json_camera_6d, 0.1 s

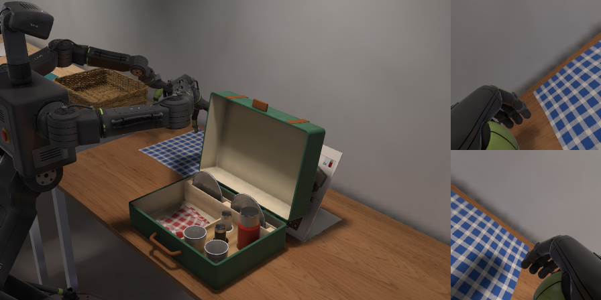R -83 -87 2042, -2 89 45, 74 -29 61, 50, tips 15 14 124, 21 79 126, 4 80 125, -13 80 122, -28 82 109. L -251 -177 2217, -3 89 46, -75 29 -59, 50, tips 15 -14 125, 21 -79 125, 4 -79 125, -13 -80 122, -28 -82 109. Base. Camera 1021, 1 -89 -46
{"right": {"position": [-0.083, -0.087, 2.042], "rotation": [-0.672, -0.350, 0.653, 0.740, -0.288, 0.607], "gripper": 0.050, "thumb": [0.015, 0.014, 0.124], "index": [0.021, 0.079, 0.126], "middle": [0.004, 0.080, 0.125], "ring": [-0.013, 0.080, 0.122], "little": [-0.028, 0.082, 0.109]}, "left": {"position": [-0.251, -0.177, 2.217], "rotation": [0.659, 0.360, -0.660, -0.752, 0.286, -0.594], "gripper": 0.050, "thumb": [0.015, -0.014, 0.125], "index": [0.021, -0.079, 0.125], "middle": [0.004, -0.079, 0.125], "ring": [-0.013, -0.080, 0.122], "little": [-0.028, -0.082, 0.109]}, "base": [0.000, 0.000, 0.000]}

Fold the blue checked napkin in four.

{"right": {"position": [-0.060, -0.055, 2.083], "rotation": [-0.678, -0.347, 0.647, 0.734, -0.301, 0.608], "gripper": 0.050, "thumb": [0.015, 0.014, 0.124], "index": [0.021, 0.079, 0.125], "middle": [0.004, 0.080, 0.125], "ring": [-0.013, 0.080, 0.122], "little": [-0.028, 0.082, 0.109]}, "left": {"position": [-0.220, -0.137, 2.238], "rotation": [0.678, 0.353, -0.645, -0.734, 0.305, -0.606], "gripper": 0.050, "thumb": [0.015, -0.015, 0.124], "index": [0.021, -0.079, 0.125], "middle": [0.004, -0.079, 0.125], "ring": [-0.013, -0.080, 0.122], "little": [-0.028, -0.082, 0.109]}, "base": [0.000, 0.000, 0.000]}
